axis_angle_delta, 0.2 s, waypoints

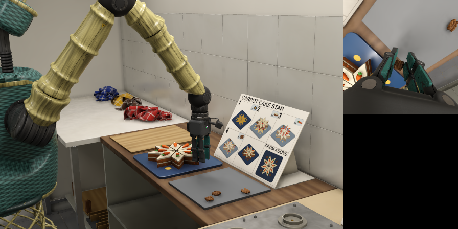R 640 -397 96, 0 -1 -100, -88 -48 1, 25. Base. Camera -271 -1744 677, 49 84 -25, 86 -51 -4

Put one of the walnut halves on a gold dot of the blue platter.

position: 3.4 3.8 0.0; rotation: 0.47 -0.41 0.78 0.5; gripper: 2.4
base: 0.0 0.0 0.0
